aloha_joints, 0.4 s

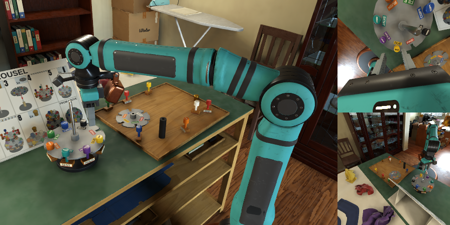R joints -31 -5 99 0 86 139, 534 281 1016, 0 0 -100, 95 -32 0, 42. Camera -179 600 1523, 62 -58 -53, -65 -76 7
[-0.535, -0.081, 1.723, 0.004, 1.495, 2.434, 0.38]

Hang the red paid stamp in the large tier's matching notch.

[-0.281, -0.175, 1.850, -0.002, 1.465, 2.246, 0.38]
